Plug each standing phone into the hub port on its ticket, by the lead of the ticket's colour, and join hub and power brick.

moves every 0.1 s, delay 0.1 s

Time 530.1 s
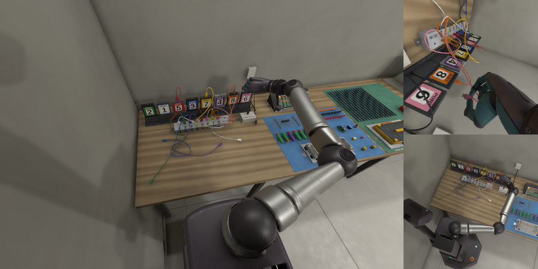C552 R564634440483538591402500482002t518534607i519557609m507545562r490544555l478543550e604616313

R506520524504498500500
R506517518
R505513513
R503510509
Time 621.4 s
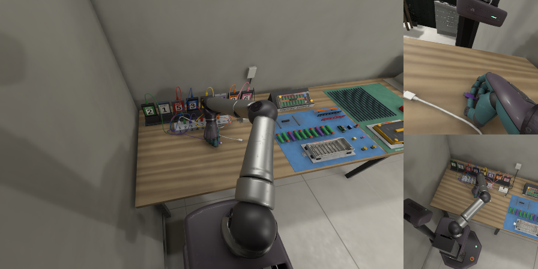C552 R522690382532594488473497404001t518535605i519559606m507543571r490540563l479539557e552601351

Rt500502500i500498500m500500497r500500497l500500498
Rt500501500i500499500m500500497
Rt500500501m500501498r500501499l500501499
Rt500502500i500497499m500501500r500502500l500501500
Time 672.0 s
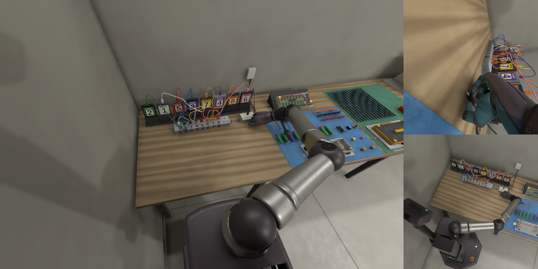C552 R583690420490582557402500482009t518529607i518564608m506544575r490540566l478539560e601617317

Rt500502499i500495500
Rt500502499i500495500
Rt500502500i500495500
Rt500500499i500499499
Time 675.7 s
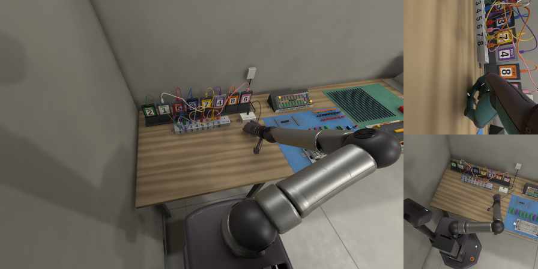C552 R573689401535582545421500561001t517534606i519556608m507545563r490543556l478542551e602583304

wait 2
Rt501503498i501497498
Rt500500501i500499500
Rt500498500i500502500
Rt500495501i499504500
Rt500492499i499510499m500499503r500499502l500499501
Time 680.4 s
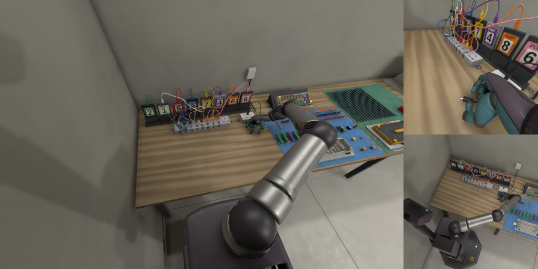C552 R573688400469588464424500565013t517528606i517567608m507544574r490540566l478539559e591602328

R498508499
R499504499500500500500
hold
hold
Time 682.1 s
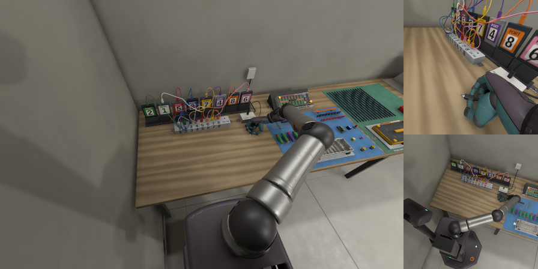C552 R572691400470588464423500564001t518534606i519556608m507544572r490540564l479539557e591605329

Rm500500497r500500497
Rm500500497r500500497l500501498
Rt501522485m500500497r500500497l500500498
hold
Rm500500497r500501497l500501498
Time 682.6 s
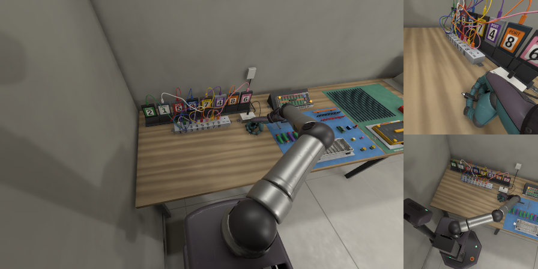C552 R572691400470588464423500564000t519535606i519556607m507544567r490540559l479540554e591605329

hold
Rm500500497
R499498499
R499497499m500501498r500501499l500501499
R499494499
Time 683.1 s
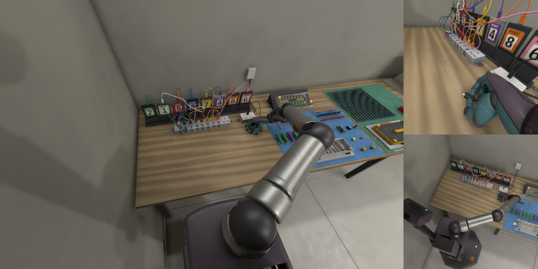C552 R572691400470588464423500564000t519535607i519556607m507544563r490541557l479541552e591605329

R499489499502499499500t501518488i504483489l500501499
R498485498504498498500t500514491i503487492m500501499r499501498l500501499
R497482498507496496500t500510494i502490495
R496483498511493495500r500502499
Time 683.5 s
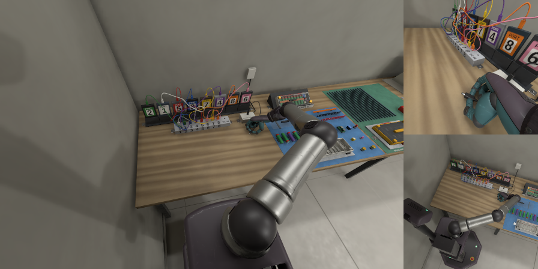C552 R572688400471589465422500563001t519535607i519556607m507545562r490542555l478542550e591602328

R495486498514491493500
R494490498517489492500
R494492498518488490500
R494493498519488490500
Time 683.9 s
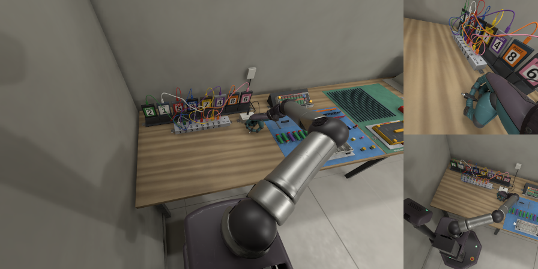C552 R571684400483596479416497554001t519535607i519556608m507546562r490543555l478543550e593593323

R493493497520488490500
R493493497520488490500
R492493497521488491500
R492493497521488491500
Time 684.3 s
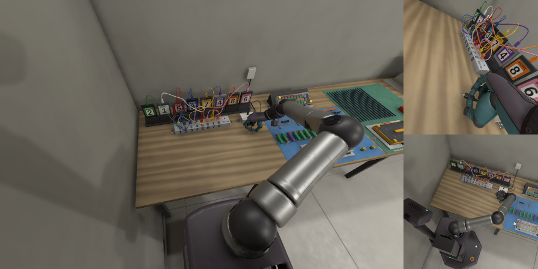C552 R570683400494600496410497543001t519535607i519556608m507546562r490543555l478543550e594588319

R491492497521489492500
R491492497521489493500
R490492498522489494500
R489492498522489494500
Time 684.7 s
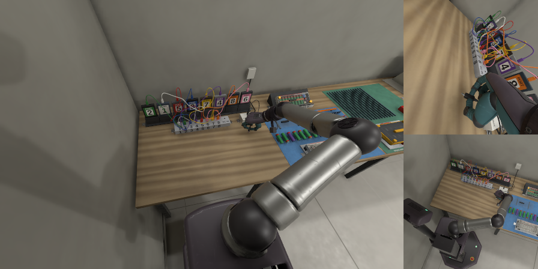C552 R568680401502598518405497531001t519535607i519556608m507546562r490543555l478543550e597583313

R489492498522489494500
R488492498522489495500
R487491499522488496500
R487491500522488497500i502490494m500499501r499500501
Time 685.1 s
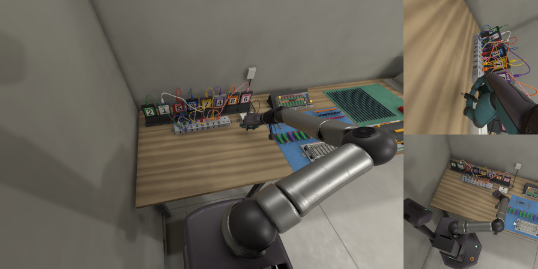C552 R564678402505591541402497518001t519535607i519556608m507546562r490543555l478543550e601584306

R486490501522487497500
R485491501522487498500
R484490502522486499500
R484491504521486500500
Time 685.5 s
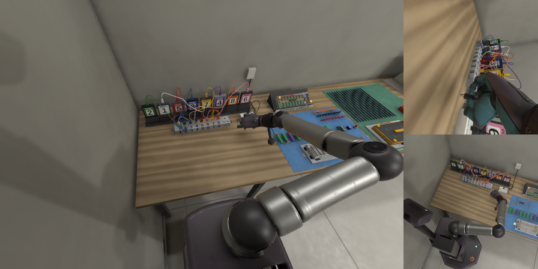C552 R559675403499577564400498502000t519535606i522556608m507545563r489543556l478543550e608593297

R483491505520485501500
R481491507519484501500t501510495
R480492510519483502500
R477493512517482502500
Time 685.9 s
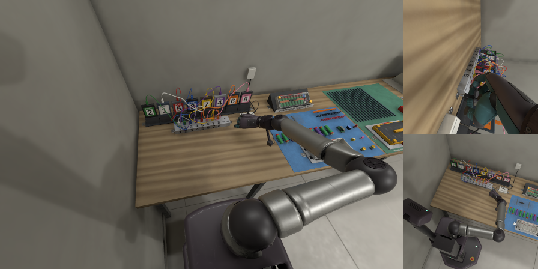C552 R554672406489564576401498487000t519535606i522556608m507545563r489543556l478543550e611603294

R475495515516481502500
R473497519513480500500
R471499523511480499500
R470501527508481497500
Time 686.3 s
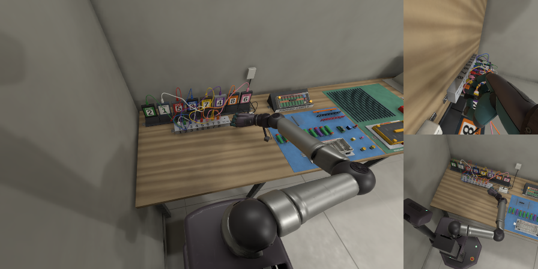C552 R546670411472551581406501467000t519535606i522556608m507545563r489543556l478543550e611615298

R470504528506483497500
R473506527504487497500
R477507524502492497500
R483506520501496498500
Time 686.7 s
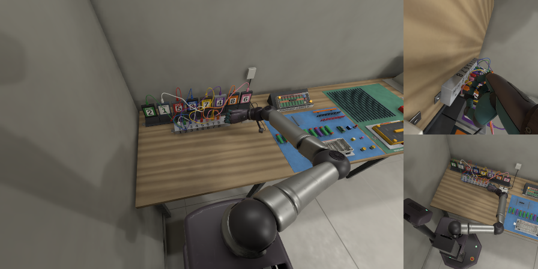C552 R537671420459547578413506451000t519535606i522556608m507545563r489543556l478543550e604620311

R488505514t502510495i499489493
R492504509
hold
hold
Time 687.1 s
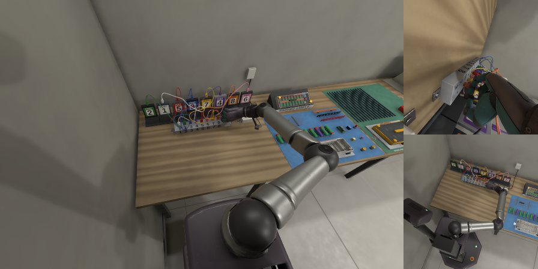C552 R533673425458547578415508449001t519535607i523556608m507545563r489543556l478543550e600622318

hold
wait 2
R500499499499500502500t503511495
R500500499498500504500
R500501500497501508500
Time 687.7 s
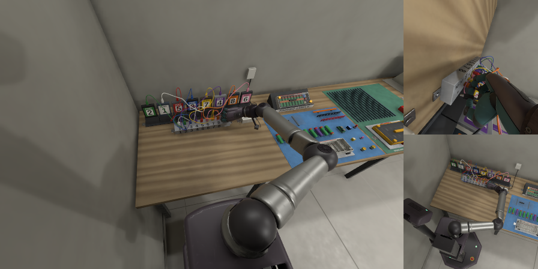C552 R533673425458547578414507449001t519534607i523556608m507545563r489543556l478543550e599622319

R500501500496502511500
R501502500495502513500
R501502500495502513500
R501501500495502511500
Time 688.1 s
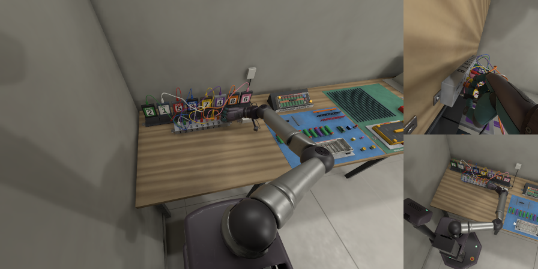C552 R533674425454545576413497450001t520534607i523556608m507545563r489543556l478543550e599627318

R500501500496502509500
R500500499
hold
hold
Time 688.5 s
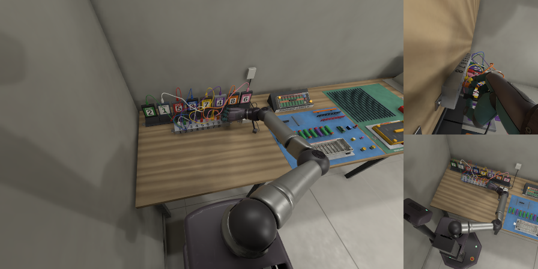C552 R533674426451544575414485452001t520534607i523556608m507545563r489543556l478543550e598631318

R500499499500500501500
hold
hold
R499500499
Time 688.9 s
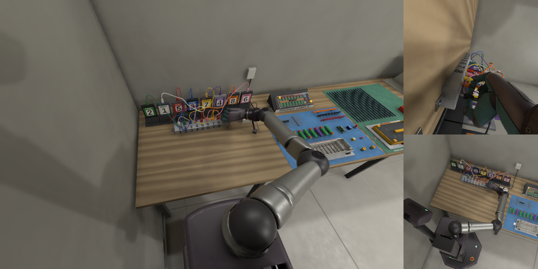C552 R533674426450543575414484452001t520534607i523556608m507545563r489543556l478543550e598632318

R499501499
R499502499
R499503499
R498503499
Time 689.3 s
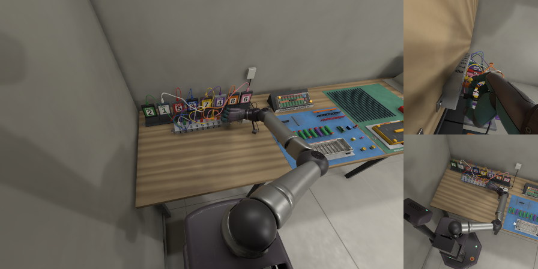C552 R533675426450543575414484452001t520534607i523556608m507545563r489543556l478543550e598632318

R498502500
Rt503512494i498488492
Rt504515492i499486490
Rt504517490i500484489
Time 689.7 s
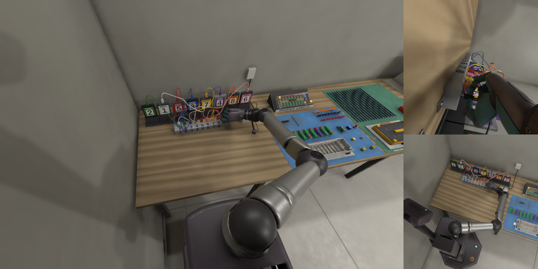C552 R533676426450543575414484452001t520534607i520555608m507545563r489543556l478543550e598632319

Rt504519489
Rt503521487i504483489
Rt502523485i504482487
Rt502521487i504483488
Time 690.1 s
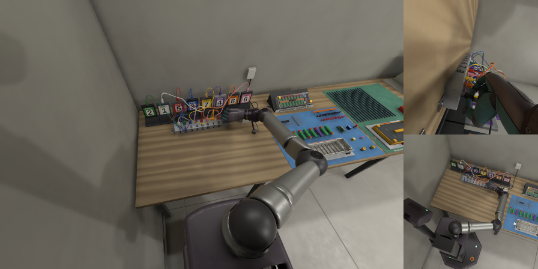C552 R533676426450543575414484452000t522534607i519555607m507545563r489543556l478543550e598632319

Rt502523485i505481486
R499500499501500498500
R499500498502500496500
R499500498504501493500
R499500498505501491500
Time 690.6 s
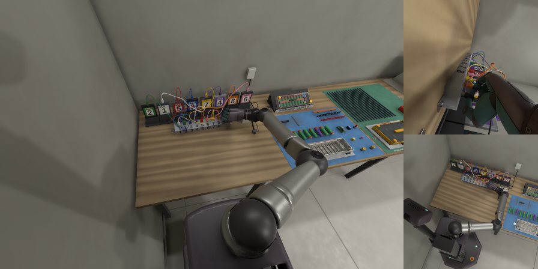C552 R533676426451544575414485452000t522535607i519555607m507545563r489543556l478543550e598632319

R499500498505501490500
R499500498505500490500e504492496
R499500498505500491500
R499501498505500492500e502501498
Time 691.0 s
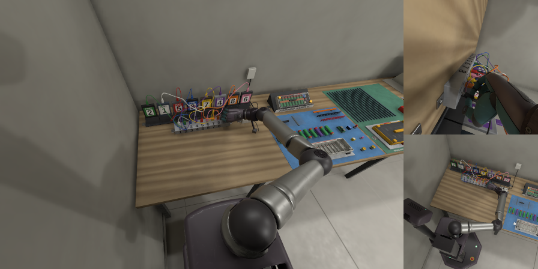C552 R533676426456545578412497452000t522535607i519555608m507545563r489543556l478543550e599628317

hold
R500501499502500496500
hold
hold
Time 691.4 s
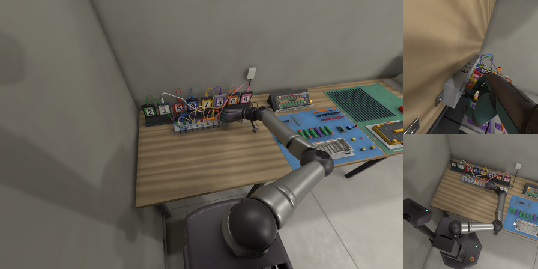C552 R532677425457544579413503451000t522535607i519555608m507545563r489543556l478543550e601630317

hold
R501500500
R501499500t500522485
hold
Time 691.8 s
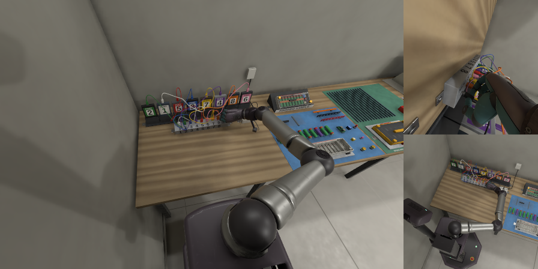C552 R532677425458545579413504451000t522535607i519555608m507545563r489543556l478543550e601629317

R502498501
hold
R501498500t500521486i504482487
Rt499516490i503486490m500501499r500500499
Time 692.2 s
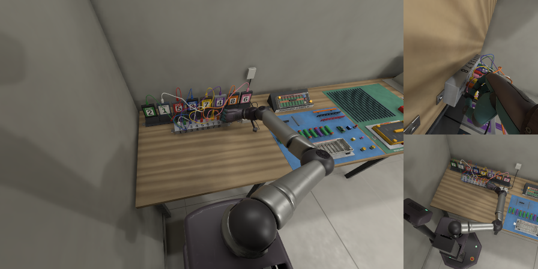C552 R533677425458545579413504451000t522535607i519555608m507545563r489543556l478543550e601629317

Rt499512493i502489493r500501498
Rt499510494i502491494r500500499
Ri501490494
Ri499490493
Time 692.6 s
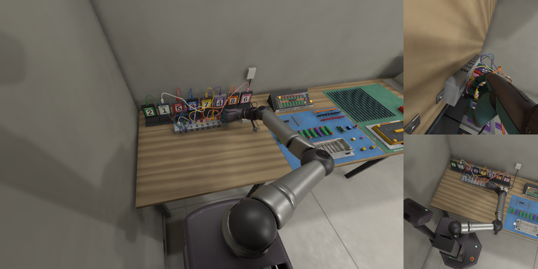C552 R533676425458545579413504451001t520535607i521556608m507546562r490544555l478543550e601629317

hold
hold
Ri502491494m500499501
hold
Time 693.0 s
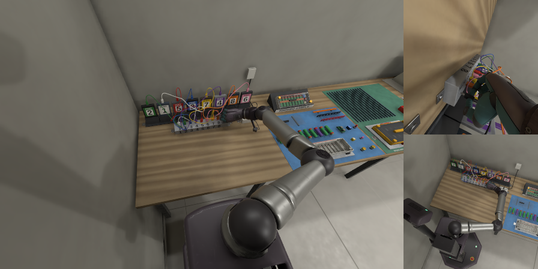C552 R533676425458545579413504451001t520534607i519555607m507546562r490543555l478543550e601629317

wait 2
R499499499502500498500
R499499498503500496500
R498500498505500493500
R498500497505500492500
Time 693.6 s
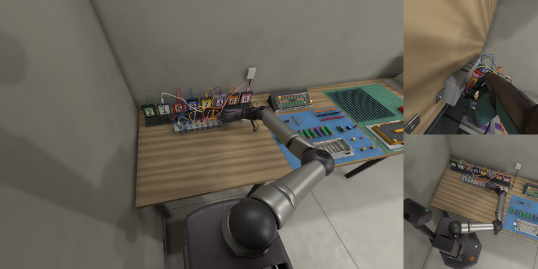C552 R533676425459544580413506451001t520534607i519555607m507545563r490543555l478543550e601629317

R498501497504500493500
R499502498
hold
hold
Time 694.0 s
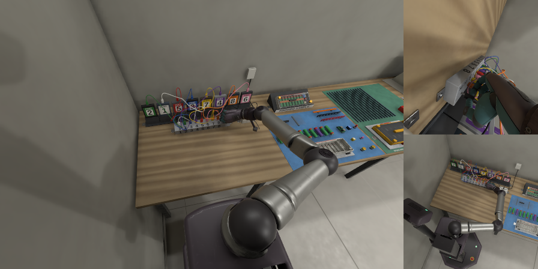C552 R532677425462544582414515452001t520534607i519555607m507545563r490543555l478543550e602626316

R499500499
hold
hold
hold
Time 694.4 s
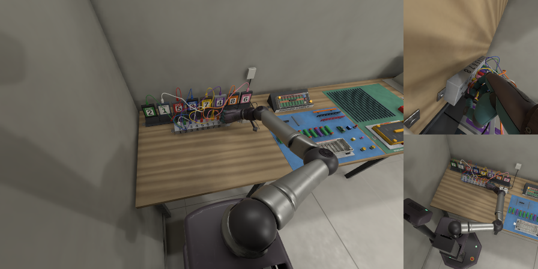C552 R532677425462544582414515452001t520534607i519555607m507545563r490543555l478543550e602626316

hold
R500500499
R501501498
hold
Rt501513493i503489493r500500501
Rt501515492i503487492
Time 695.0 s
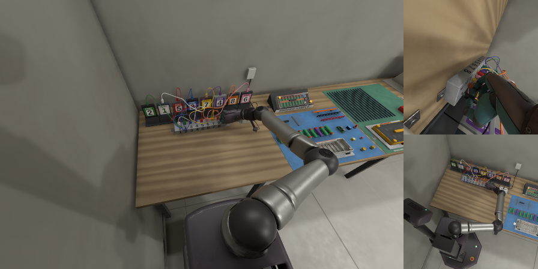C552 R533677425462544582414515452001t520534607i519556607m507545563r490543555l478543550e602626316

Rt502518490i504485490
Rt502520488i504483488
Rt502522486i504481486l500499501
Rt502522485i505480486
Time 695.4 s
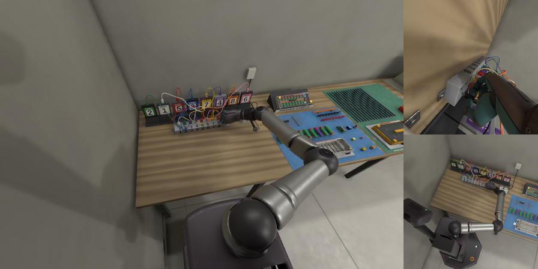C552 R533677425462544582414515452001t520535607i519556607m507545563r490543556l478542550e602626316

hold
hold
hold
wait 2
R500501499
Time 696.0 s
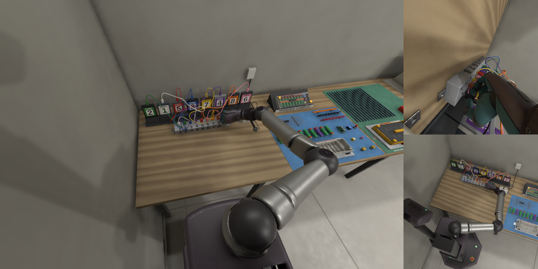C552 R533677425462544582414515452000t520535607i519556608m507545563r490543556l478542551e602626316

R499502499
hold
R499503499
hold
R500503499
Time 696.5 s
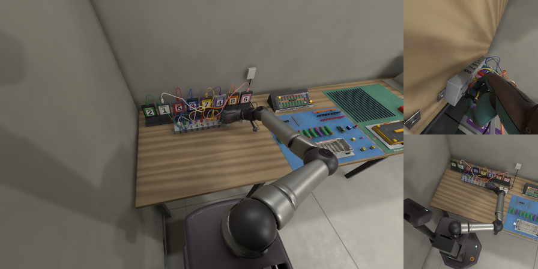C552 R532677425462544582414515452000t519535607i519556608m507545563r490543556l478542551e602626316

hold
hold
hold
hold
hold
